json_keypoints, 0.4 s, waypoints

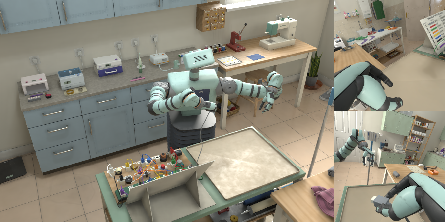R 520 -2 337, -47 29 -84, 41 91 8, 6, tips 16 25 105, 13 50 105, 6 38 53. L 430 334 243, 0 -51 -86, -100 0 0, 16, tips 13 -19 105, 12 -59 105, 5 -36 62. Base. Camera 1960 -445 1320, -83 11 -55, 15 99 -2
{"right": {"points": [576.9, -36.6, 436.8, 515.2, -14.1, 335.5, 525.7, 9.4, 337.6], "thumb": [16.4, 25.3, 104.7], "index": [13.0, 49.7, 105.4], "middle": [5.6, 38.0, 52.8]}, "left": {"points": [429.3, 394.6, 346.2, 411.8, 333.7, 242.7, 447.6, 333.8, 242.8], "thumb": [12.7, -19.4, 104.7], "index": [12.5, -59.4, 105.4], "middle": [5.1, -36.2, 62.0]}, "base": [0.0, 0.0, 0.000]}

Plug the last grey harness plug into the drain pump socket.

{"right": {"points": [543.1, -140.0, 467.9, 515.8, -126.9, 351.4, 520.0, -107.5, 354.3], "thumb": [16.6, 45.9, 97.1], "index": [17.0, 30.7, 97.5], "middle": [5.6, 38.1, 52.7]}, "left": {"points": [429.4, 393.8, 346.5, 411.7, 333.1, 242.9, 447.7, 333.2, 243.0], "thumb": [12.8, -19.3, 104.7], "index": [12.4, -59.1, 105.6], "middle": [4.9, -36.5, 62.1]}}
